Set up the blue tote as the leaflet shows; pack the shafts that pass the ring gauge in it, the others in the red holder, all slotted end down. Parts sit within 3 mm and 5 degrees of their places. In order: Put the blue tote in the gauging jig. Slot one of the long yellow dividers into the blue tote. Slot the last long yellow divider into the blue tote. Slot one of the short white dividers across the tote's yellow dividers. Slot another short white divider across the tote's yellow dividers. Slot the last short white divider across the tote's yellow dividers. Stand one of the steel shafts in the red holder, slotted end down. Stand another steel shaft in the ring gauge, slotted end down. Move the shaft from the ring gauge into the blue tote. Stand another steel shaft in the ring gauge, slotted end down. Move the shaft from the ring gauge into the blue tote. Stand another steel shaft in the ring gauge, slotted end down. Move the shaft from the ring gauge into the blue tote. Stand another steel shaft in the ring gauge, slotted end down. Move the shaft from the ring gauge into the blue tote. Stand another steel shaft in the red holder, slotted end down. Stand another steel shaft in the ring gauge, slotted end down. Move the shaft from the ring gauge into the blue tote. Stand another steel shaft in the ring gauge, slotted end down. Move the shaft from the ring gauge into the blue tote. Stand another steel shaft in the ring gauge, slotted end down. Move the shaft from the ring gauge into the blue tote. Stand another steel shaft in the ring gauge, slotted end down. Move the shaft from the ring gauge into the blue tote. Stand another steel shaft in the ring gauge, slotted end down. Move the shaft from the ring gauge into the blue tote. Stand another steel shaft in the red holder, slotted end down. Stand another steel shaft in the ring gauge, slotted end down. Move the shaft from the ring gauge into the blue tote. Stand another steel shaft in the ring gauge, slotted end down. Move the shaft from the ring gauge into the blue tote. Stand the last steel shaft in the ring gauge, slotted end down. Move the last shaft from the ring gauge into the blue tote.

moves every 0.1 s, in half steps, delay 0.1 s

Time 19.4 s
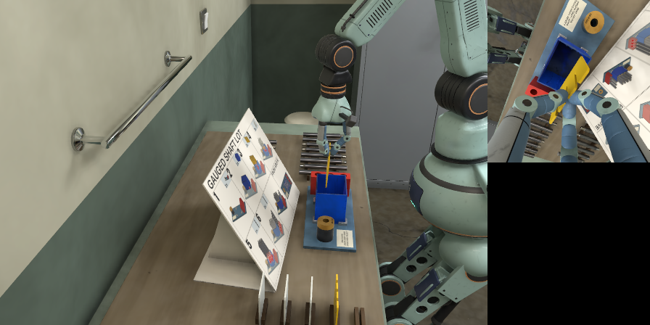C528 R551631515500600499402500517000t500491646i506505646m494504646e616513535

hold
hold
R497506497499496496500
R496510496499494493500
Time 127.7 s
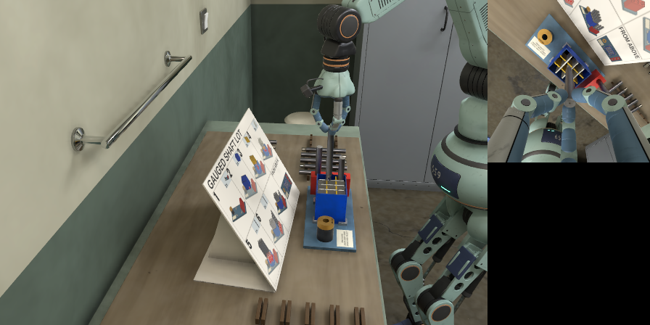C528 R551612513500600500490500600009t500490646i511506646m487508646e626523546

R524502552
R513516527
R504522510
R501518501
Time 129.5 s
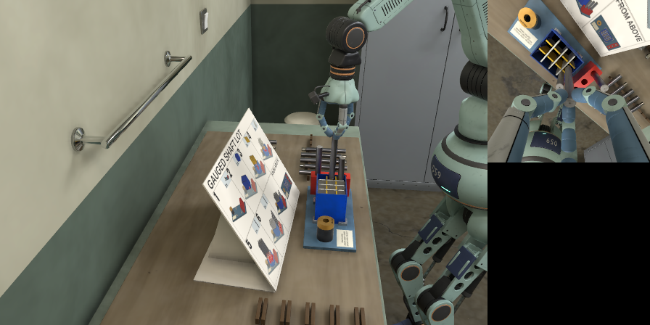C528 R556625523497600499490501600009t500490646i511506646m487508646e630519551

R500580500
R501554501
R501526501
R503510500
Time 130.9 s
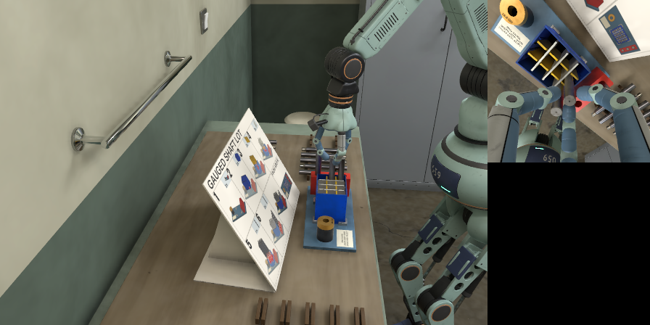C528 R556640523496600499490501600021t500479644i517511645m488508646e623524548

Ri498498501
hold
Ri499499500m501500500
hold
hold
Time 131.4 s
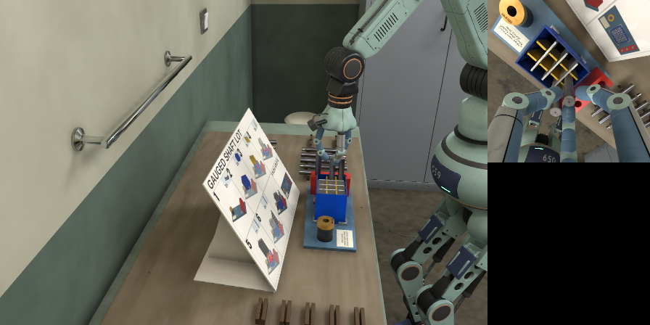C528 R556640523496600499490501600018t500482646i516509647m487508646e622524548

R500474500t500493500i506503500m491505500
R500448503500498500500
R504442516501482499500t500494500
R504454533503464500500
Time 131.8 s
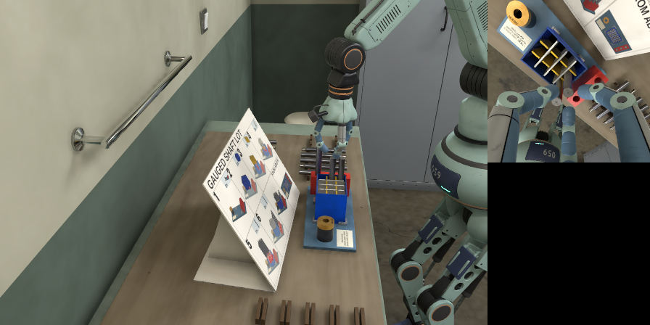C528 R556633524496600499488501599030t500476646i520511647m481511646e625522549

R504472547503450500500i501501500
R506490557501440499500
R507504561503436497500
R506512562504434499500
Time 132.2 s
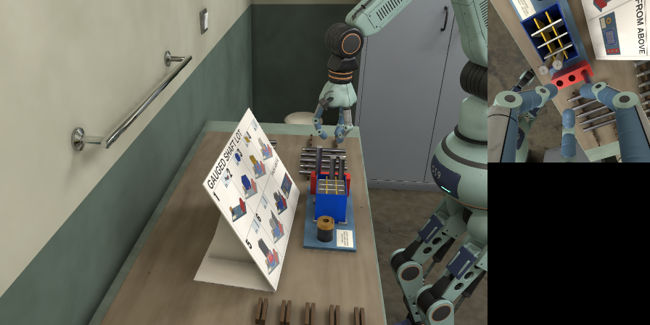C528 R557628534497600499451500587034t500475646i521512647m478513646e630519554

R507516564503434500500
R509516565503436500500
R507518566503436500500
R507520566503434500500
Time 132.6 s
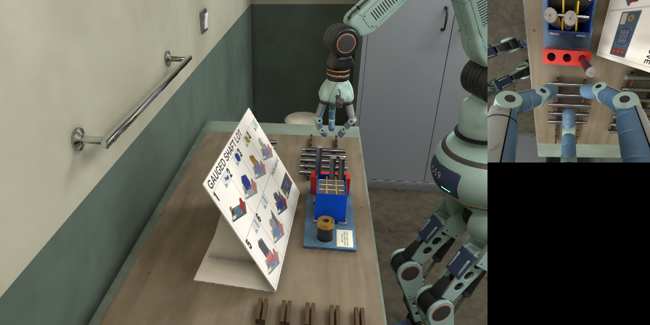C528 R559631549497600499415498553034t500475646i521513647m478513646e631518558

R507522566504434499500
R507524566504436499500
R509524568501436499500
R507524566501434499500
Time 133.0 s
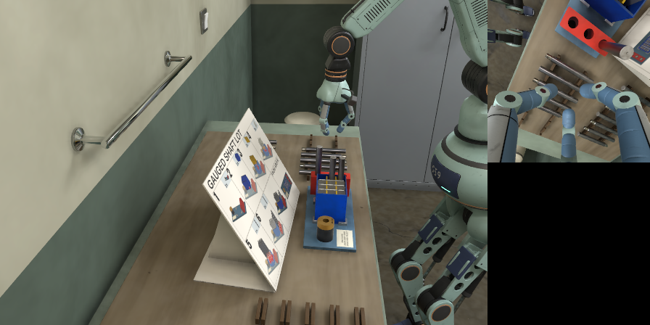C528 R560636563498600500400498507034t500475646i521513647m478513646e629519562

R507526564503434500500
R507526564503434500500
R507526561501436499500
R506526559501434499500
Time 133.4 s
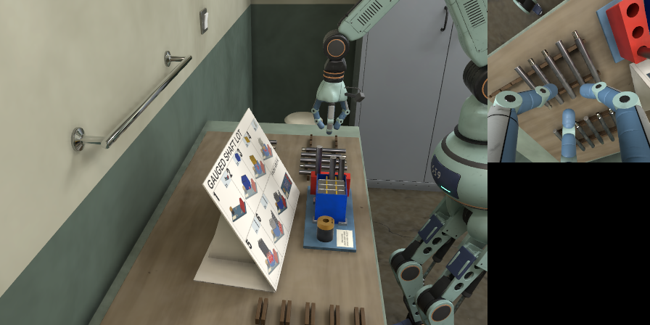C528 R562642577499600499409498459034t500475646i521513647m478513646e627520566

R506526557503434500500
R507528555503436500500
R507532555501434499500
R506536554501434499500
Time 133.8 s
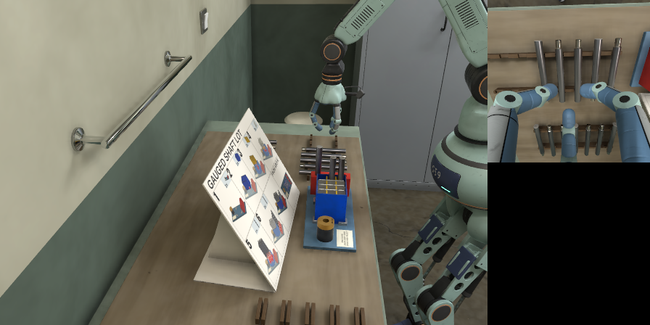C528 R563648590499600499439499421034t500475646i521513647m478513646e623523571

R506546551501436499500
R504556547503442500500
R503558528501462501500
R501554513500482500500
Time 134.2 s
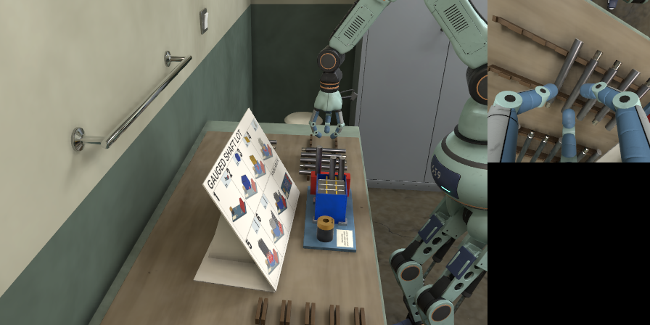C528 R564659601500600500479500402034t500475646i522513647m478513646e616528578

R501534504
hold
R501500499501500501500
hold
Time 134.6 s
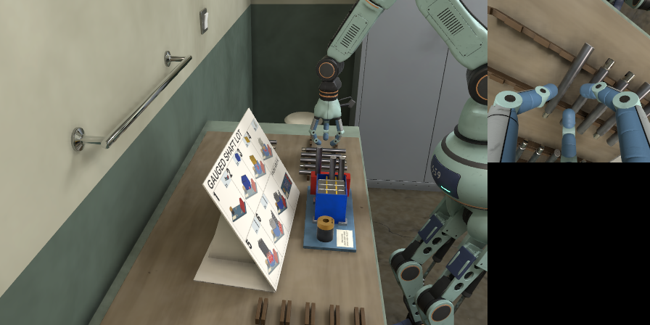C528 R564665602500600500484500401034t500475646i522513647m478513646e611532580

hold
R499518501
R500536500
R499542499
